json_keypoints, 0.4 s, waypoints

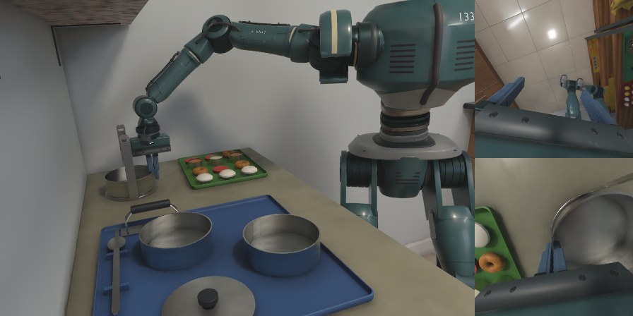R 107 -733 36, 0 -1 -100, 54 -84 1, 3. L 380 374 241, 0 0 -100, 0 -100 0, 110. Base. Camera 1015 -265 388, -93 -21 -30, -20 98 -7
{"right": {"points": [107.2, -732.2, 155.7, 101.1, -723.6, 35.6, 113.3, -742.7, 35.8]}, "left": {"points": [380.1, 374.0, 361.2, 380.2, 308.9, 241.2, 380.1, 438.9, 241.1]}, "base": [0.0, 0.0, 0.000]}

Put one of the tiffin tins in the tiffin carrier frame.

{"right": {"points": [107.3, -732.7, 155.7, 97.6, -718.1, 35.6, 116.9, -748.2, 35.8]}, "left": {"points": [380.2, 373.5, 361.2, 380.3, 308.5, 241.2, 380.1, 438.5, 241.2]}, "base": [0.1, 0.0, 0.000]}
